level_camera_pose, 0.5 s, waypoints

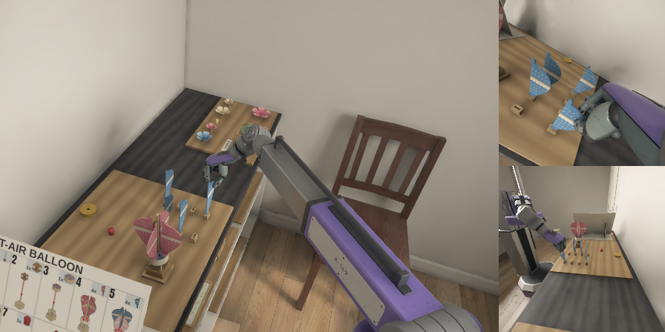R -4 885 982, -5 98 -20, -95 1 30, 0, tips 15 41 121, 24 55 121, 6 54 123, -8 29 70, -16 29 61. Base. Camera 1026, 8 63 78, 99 -13 0
R499721495495598480405501530000t500500500i500500500m500500500r500500500l500500500 B500500500

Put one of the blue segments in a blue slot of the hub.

R499711496t501511496i499496499m499493496r500499496l500501498
